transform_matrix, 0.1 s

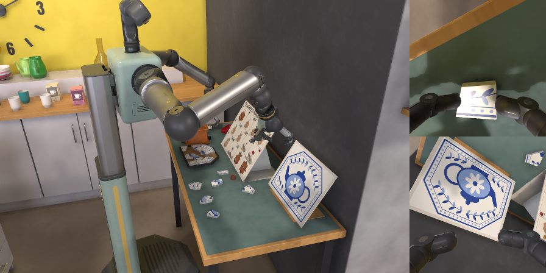R 466 -481 342, 45 14 -88, -47 88 -10, 41, tips 0 -30 130, 23 100 132, 0 28 131, -23 102 129. L 572 428 17, -3 1 -100, 77 -64 -3, 34, tips 0 27 129, 23 -96 135, 0 -25 131, -23 -91 138. Base. Camera -192 -1390 903, 33 83 -44, 92 -38 -3
right matrix: -0.759 -0.472 0.449 0.466 -0.462 0.876 0.140 -0.481 -0.459 -0.101 -0.883 0.342; gripper: 0.041; thumb: 0.000 -0.030 0.130; index: 0.023 0.100 0.132; middle: 0.000 0.028 0.131; ring: -0.023 0.102 0.129
left matrix: 0.641 0.767 -0.026 0.572 0.768 -0.641 0.014 0.428 -0.006 -0.028 -1.000 0.017; gripper: 0.034; thumb: 0.000 0.027 0.129; index: 0.023 -0.096 0.135; middle: 0.000 -0.025 0.131; ring: -0.023 -0.091 0.138
base: 0.000 0.000 0.000

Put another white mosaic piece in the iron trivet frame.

right index: 0.023 0.103 0.128; ring: -0.023 0.103 0.129
left matrix: 0.641 0.767 -0.025 0.572 0.767 -0.641 0.014 0.428 -0.006 -0.028 -1.000 0.024; gripper: 0.019; thumb: 0.000 0.017 0.125; index: 0.023 -0.095 0.136; middle: 0.000 -0.010 0.124; ring: -0.023 -0.090 0.139
